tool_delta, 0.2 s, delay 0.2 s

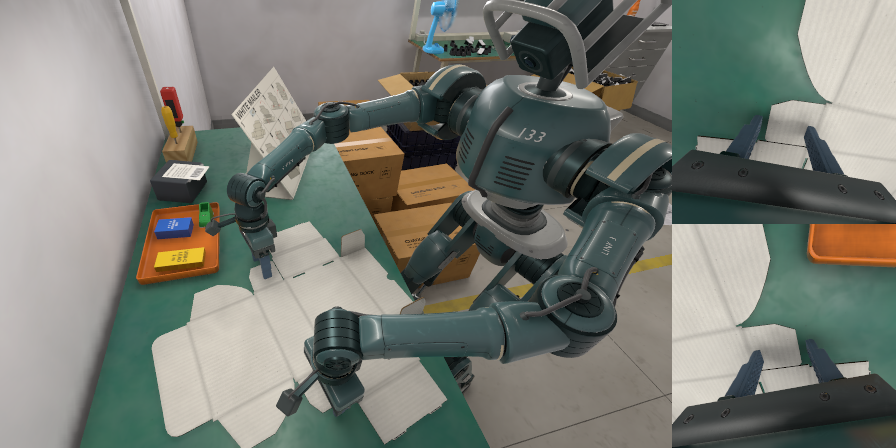R -160 607 534, 4 100 -8, -51 9 86, 60. L 8 608 243, -3 100 8, -50 -9 86, 60. Base. Camera 632, 2 66 75, 100 -3 0

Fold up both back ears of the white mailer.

R500500513500500500500 L500498514500500500500
